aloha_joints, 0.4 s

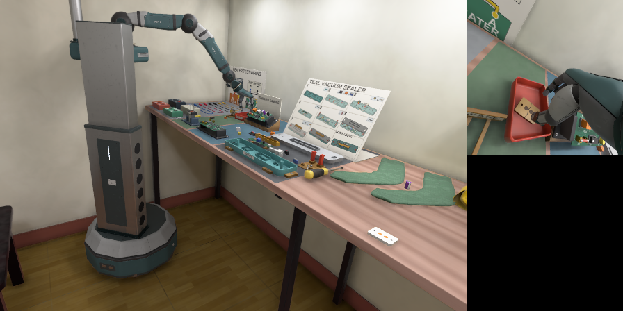R joints 66 79 65 -6 0, 359 -640 68, 3 -7 -100, 41 -91 8, 29, tips 15 16 124, 15 77 125, 7 43 69. Torso joints 936. Base. Camera -1391 -914 428, 92 18 -36, 21 -98 6
[1.154, 1.385, 1.135, -0.101, -0.008, 0.30, 0.015, 0.016, 0.124, 0.015, 0.077, 0.125, 0.007, 0.043, 0.069, 0.936, 0.000, 0.000, 0.000]

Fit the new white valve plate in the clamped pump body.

[1.155, 1.325, 1.277, -0.313, 0.000, 0.30, 0.015, 0.016, 0.124, 0.015, 0.077, 0.125, 0.006, 0.043, 0.074, 0.936, 0.000, 0.000, 0.000]
